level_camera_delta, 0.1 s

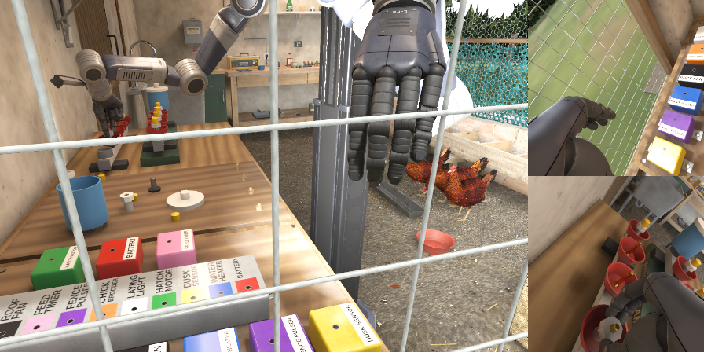R -508 270 1078, 0 100 0, -20 0 98, 23, tips 15 27 125, 23 65 125, 6 65 125, -10 43 56, -22 42 51. L 108 111 341, 0 100 0, 37 0 93, 96, tips 15 12 123, 21 -106 124, 4 -106 125, -13 -107 122, -28 -104 102. Base. Camera 1221, -1 38 93, 100 2 0

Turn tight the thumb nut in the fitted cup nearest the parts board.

R500499501500500500485t501507498i500497499m500498499r500500500l500500500 L500500500 B500500500
